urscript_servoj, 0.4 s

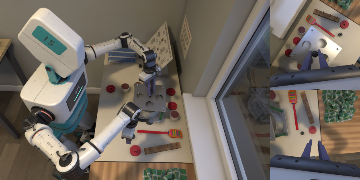R joints 111 30 -94 93 -72 96 -117, 460 -120 193, 0 0 -100, 0 -100 0, 26. L joints 92 47 -71 100 91 -98 19, 502 210 183, 17 -12 -98, -56 -83 0, 25. Torso joints 254. Base. Camera 558 -571 1172, -12 61 -78, 97 25 5
servoj([1.9337, 0.5214, -1.6350, 1.6267, -1.2510, 1.6720, -2.0354]) # right
rq_move(203) # right
servoj([1.6085, 0.8216, -1.2458, 1.7372, 1.5887, -1.7170, 0.3238]) # left
rq_move(205) # left
set_torso([0.254])
set_base([0.000, 0.000, 0.0000])

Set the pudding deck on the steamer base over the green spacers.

servoj([1.6078, 0.8231, -1.2450, 1.7385, 1.5890, -1.7172, 0.3237]) # left
rq_move(172) # left
set_base([0.000, 0.000, -0.0001])
